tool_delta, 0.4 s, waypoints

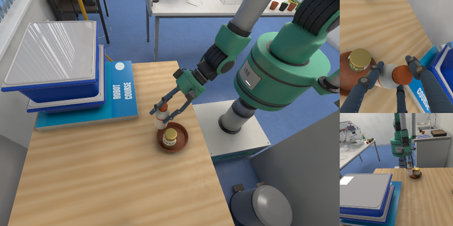R 9 529 337, -64 70 -32, -62 -72 -32, 63. Camera 690, 8 84 54, 100 -10 0

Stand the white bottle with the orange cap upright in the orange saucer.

R531453454500504496492
